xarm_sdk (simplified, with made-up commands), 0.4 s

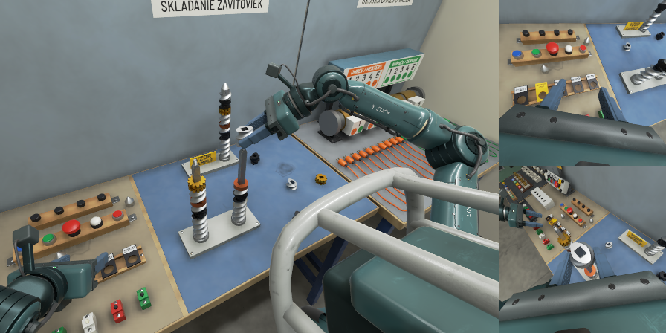R 498 -80 311, 36 67 -65, 88 -47 -1, 39. L 452 297 144, 70 -28 -66, -37 -93 1, 62. Base. Camera 61 175 651, 65 -41 -64, -48 -87 7
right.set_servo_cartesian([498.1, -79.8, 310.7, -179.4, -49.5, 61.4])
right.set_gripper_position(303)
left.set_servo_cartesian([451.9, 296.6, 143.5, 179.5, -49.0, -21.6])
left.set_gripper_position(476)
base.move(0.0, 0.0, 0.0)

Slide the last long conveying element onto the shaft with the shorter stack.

right.set_servo_cartesian([497.6, -79.6, 284.5, -179.5, -49.5, 62.0])
right.set_gripper_position(0)
left.set_servo_cartesian([451.8, 296.7, 144.0, 179.5, -49.0, -21.6])
